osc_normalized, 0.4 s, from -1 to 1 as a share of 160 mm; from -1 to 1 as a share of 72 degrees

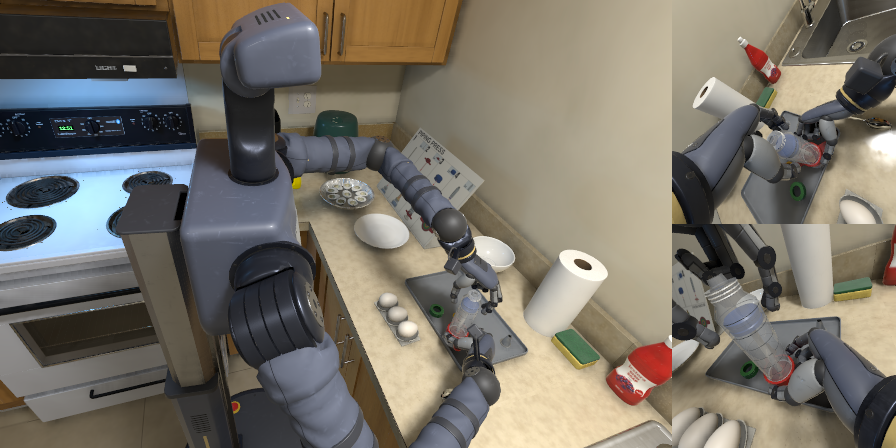R 544 -51 960, -12 82 -56, 99 15 0, 31, tips 15 15 125, 15 77 125, 6 45 63, -10 43 56, -22 42 51. L 540 -45 1072, 0 0 -100, -87 49 0, 56, tips 15 -11 124, 24 -82 125, 6 -83 126, -10 -41 65, -21 -39 59. Base. Camera 50 -524 1719, 21 77 -61, 98 -20 9

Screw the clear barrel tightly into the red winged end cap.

[0.000, 0.000, 0.000, 0.000, 0.000, 0.000, 0.67, 0.000, 0.000, 0.000, 0.000, 0.000, 0.000, 0.000, 0.000, 0.000, 0.000, 0.000, 0.000, 0.000, 0.000, 0.000, 0.006, -0.008, 0.001, -0.001, 0.004, 0.590, 0.06, 0.000, -0.053, 0.000, 0.000, 0.057, 0.000, 0.000, 0.063, 0.000, 0.000, 0.006, 0.006, 0.000, 0.000, 0.000, 0.000, 0.000, 0.000]
